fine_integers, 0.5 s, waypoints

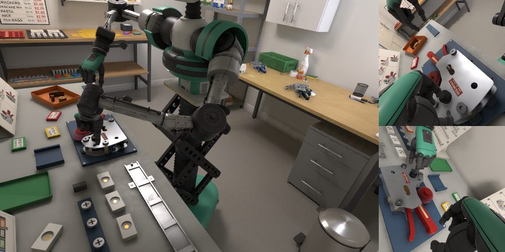R 390 -133 144, 0 2 -100, 84 55 1, 19, tips 15 23 125, 15 71 126, 7 43 74, -10 40 66, -21 39 59. L 471 111 65, 1 -1 -100, 12 99 -1, 22, tips 15 -20 125, 15 -72 125, 6 -43 74, -10 -40 66, -22 -39 59. Base. Camera 632 815 537, -54 -67 -51, -81 58 10
39017,-13297,14391,-14937,-27530,-194,1948,1484,2273,12452,1504,7110,12564,665,4333,7394,-974,4003,6612,-2138,3910,5947,47111,11101,6528,1905,31239,-210,2202,1509,-2044,12453,1511,-7181,12494,618,-4311,7421,-998,-4043,6594,-2164,-3902,5913,0,0,0

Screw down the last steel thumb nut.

39229,-13200,14352,-14801,-27620,-136,1970,1454,2238,12427,1496,7119,12562,657,4418,7358,-974,3996,6613,-2106,3934,5983,46948,11217,7328,1901,31285,54,2278,1491,-2046,12452,1502,-7442,12584,611,-4315,7359,-1000,-4064,6489,-2119,-3941,5887,-6,20,5
